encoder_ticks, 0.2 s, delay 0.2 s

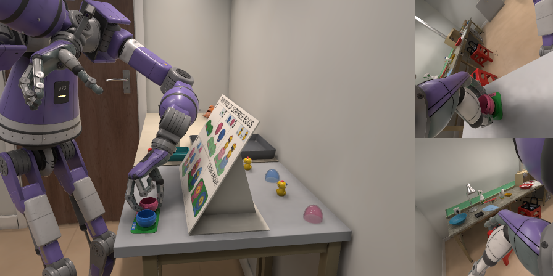R joints 137 43 -122 141 -118 115 26, 427 -242 329, 74 -9 -67, -13 -99 0, 96, tips 15 -12 123, 21 106 124, 4 106 125, -13 107 122. L joints 76 19 -84 78 89 -48 -76, 458 -71 28, 29 -12 -95, 45 89 2, 37, tips 15 -20 124, 24 -72 125, 6 -71 125, -10 -43 56. Torso joints 485. Base. Camera 955 -614 408, -50 83 -27, 86 52 1
3611,2533,664,3656,709,3358,2342,96,15,-12,123,21,106,124,4,106,125,-13,107,122,2912,2269,1088,2937,3059,1505,1178,37,15,-20,124,24,-72,125,6,-71,125,-10,-43,56,485,0,0,2048

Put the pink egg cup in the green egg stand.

3611,2532,664,3656,709,3358,2342,96,15,-12,123,21,106,124,4,106,125,-13,107,122,2909,2267,1088,2932,3059,1506,1172,22,16,-27,123,24,-68,124,6,-68,124,-10,-42,56,485,0,0,2048
